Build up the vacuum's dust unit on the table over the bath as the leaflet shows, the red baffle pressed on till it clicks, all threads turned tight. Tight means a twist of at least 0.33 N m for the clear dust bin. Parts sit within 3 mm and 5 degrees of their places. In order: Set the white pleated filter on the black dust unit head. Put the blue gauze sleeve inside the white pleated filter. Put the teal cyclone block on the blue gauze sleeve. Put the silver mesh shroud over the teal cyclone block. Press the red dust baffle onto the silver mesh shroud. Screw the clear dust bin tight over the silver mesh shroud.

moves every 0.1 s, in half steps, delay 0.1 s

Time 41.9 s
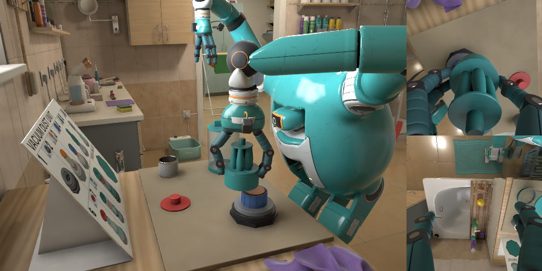C517 R500516560499600500538500408126t500425646i512574647m488574647e537482621 L520566412499600499400499508068t500544645i512459647m488459647e591504387

L520510510
hold
hold
hold
L500506500
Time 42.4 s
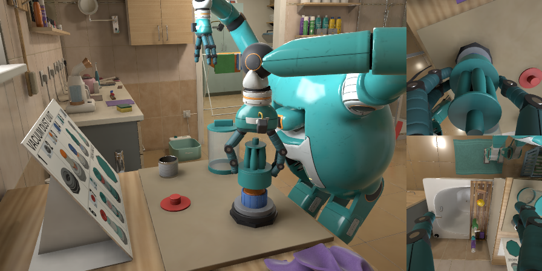C517 R500517560499600500538501408126t500425646i512574647m488574647e537482621 L526568414500600500400500508068t500544645i512459647m488459647e595505386

L500512500
L500516500
L500520500
L500520500
L500522500
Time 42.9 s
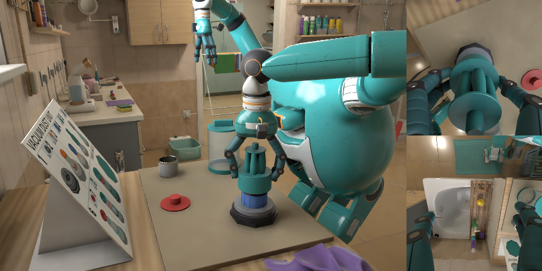C517 R500517560499600500538501408126t500425646i512574647m488574647e537482621 L526571414500600500400500508068t500544645i512459647m488459647e594506385

L500534500e499502498
L500544500
L501534502
L500518500
L500506500
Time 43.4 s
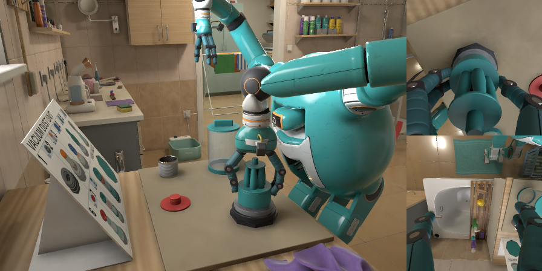C517 R500517560499600500538501408126t500425646i512574647m488574647e537482621 L526580414500600500400500508068t500544645i512459647m488459647e593508385

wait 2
L500504500t500486499i500512499m500512499
Lt500495500i500504500m500504500
Lt500501500i500499500m500499500
L500502500t500502500i500498500m500498500
L500500500t500503500i500497500m500497500
L500494500t500504500i500496500m500496500
L500474500t500509500i500490500m500490500
L500452500t500507500
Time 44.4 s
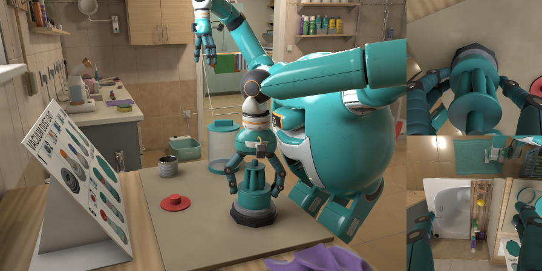C517 R500517560499600500538501408126t500425646i512574647m488574647e537482621 L526581415500600500400500508074t500547645i512456647m488456647e593508385

L500438500t500504500i500494500m500494500
L498434501
L490426513
L476424528e473470518
L457448550e448468527
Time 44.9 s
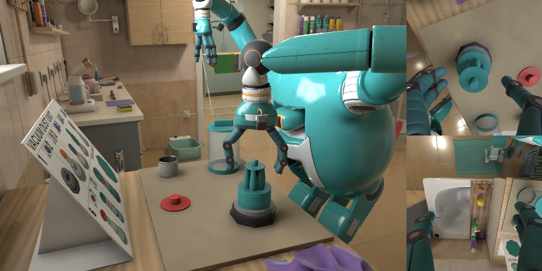C517 R500517560499600500538501408126t500425646i512574647m488574647e537482621 L525564415500600500400500508090t500554645i512447647m488447647e594504386

L442476569e425474534
L435496576502500499500e416484538
L433506578e417490542
L433514578e418496547
L433516578e418500551
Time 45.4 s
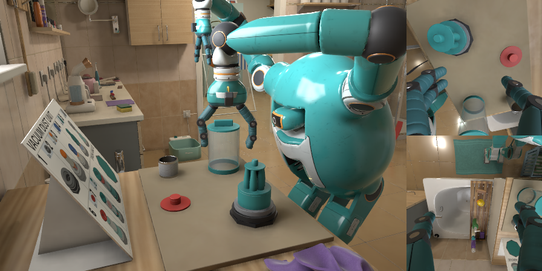C517 R500517560499600500538501408126t500425646i512574647m488574647e537482621 L511557431501600500400501508090t500554645i512447647m488447647e574498395

L435520576e424502555
L435522576
L436522575
L436524575
L435526574
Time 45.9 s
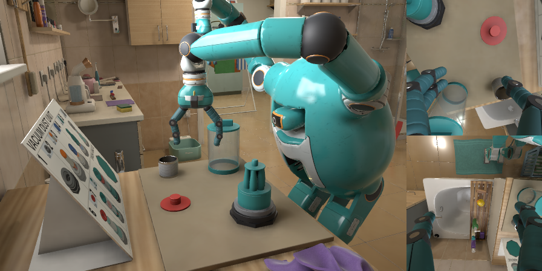C517 R500517560499600500538501408126t500425646i512574647m488574647e537482621 L491562453501600500400501508090t500554645i512447647m488447647e553499411

L435528574
L438532574
L442536569
L454532552500500503500
L471528532
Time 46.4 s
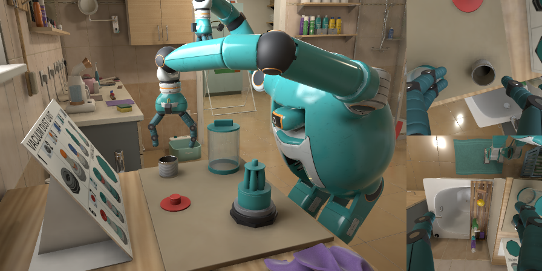C517 R500517560499600500538501408126t500425646i512574647m488574647e537482621 L474571473501600500400501508090t500554645i512447647m488447647e536507432

L486516515
hold
L500500500
hold
L500502500t500492500i500504500m500503500
